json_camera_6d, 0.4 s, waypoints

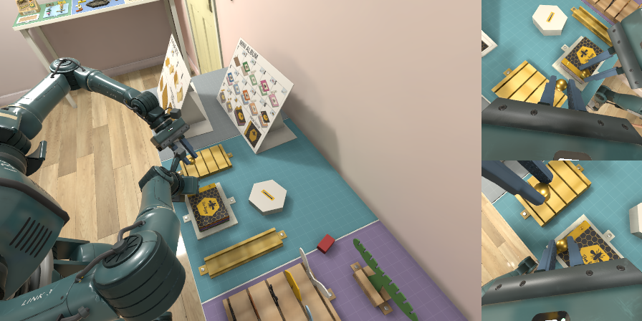R -153 84 799, 20 16 97, 98 -1 -20, 22. L -160 -8 822, 59 77 26, -60 63 -49, 22. Base. Camera 711, -7 -66 -75
{"right": {"position": [-0.153, 0.084, 0.799], "rotation": [0.019, -0.987, 0.161, 0.980, -0.014, -0.199], "gripper": 0.022}, "left": {"position": [-0.160, -0.008, 0.822], "rotation": [0.539, -0.137, -0.831, -0.602, 0.628, -0.494], "gripper": 0.022}, "base": [0.000, 0.000, 0.000]}

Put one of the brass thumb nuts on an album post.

{"right": {"position": [-0.154, 0.086, 0.801], "rotation": [0.019, -0.987, 0.160, 0.980, -0.013, -0.199], "gripper": 0.019}, "left": {"position": [-0.160, -0.008, 0.822], "rotation": [0.539, -0.137, -0.831, -0.602, 0.628, -0.493], "gripper": 0.019}, "base": [0.000, 0.000, 0.000]}
